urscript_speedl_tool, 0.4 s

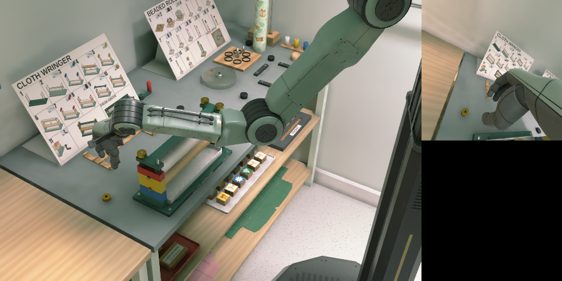R -290 950 1137, -3 100 6, -54 -6 84, 40, tips 19 26 149, 31 86 150, 8 85 150, -14 48 80. Base. Camera 1119, 0 62 79, 100 0 0

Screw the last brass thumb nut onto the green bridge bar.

speedl(in_tool([0.051, 0.023, 0.191, -0.05, 0.02, -0.20]), a=5)
rq_move(166)
set_thumb([0.000, 0.000, 0.000])
set_index([0.000, 0.000, 0.000])
set_middle([0.000, 0.000, 0.000])
set_ring([0.000, 0.000, 0.000])
set_base([0.000, 0.000, 0.000])
